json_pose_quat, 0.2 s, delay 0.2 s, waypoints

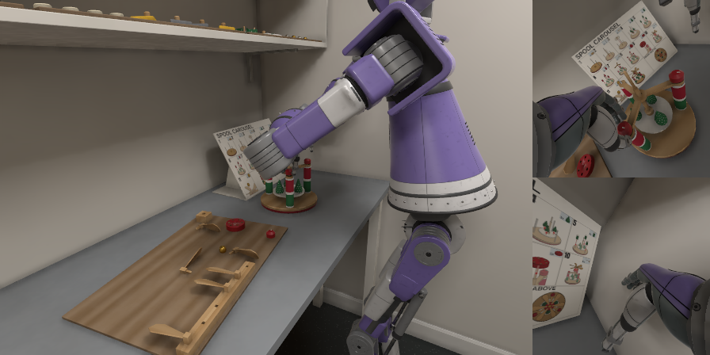R 490 -400 172, 27 -32 -91, 59 -69 42, 96, tips 15 -12 123, 21 106 124, 4 106 125, -13 107 122. L 380 -13 160, -1 -3 -100, -97 25 0, 30, tips 15 -24 124, 24 -70 125, 6 -70 125, -10 -40 66. Base. Camera -135 899 501, 53 -78 -33, -84 -54 -4
{"right": {"position": [0.490, -0.400, 0.172], "rotation": [0.202, 0.917, 0.336, 0.072], "gripper": 0.096, "thumb": [0.015, -0.012, 0.123], "index": [0.021, 0.106, 0.124], "middle": [0.004, 0.106, 0.125], "ring": [-0.013, 0.107, 0.122]}, "left": {"position": [0.380, -0.013, 0.160], "rotation": [0.014, 0.614, -0.789, 0.008], "gripper": 0.030, "thumb": [0.015, -0.024, 0.124], "index": [0.024, -0.070, 0.125], "middle": [0.006, -0.070, 0.125], "ring": [-0.010, -0.040, 0.066]}, "base": [0.000, 0.000, 0.000]}

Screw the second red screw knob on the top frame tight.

{"right": {"position": [0.489, -0.400, 0.172]}, "left": {"position": [0.379, -0.013, 0.160], "rotation": [0.011, 0.616, -0.787, 0.005], "ring": [-0.010, -0.040, 0.065]}, "base": [0.000, 0.000, -0.001]}
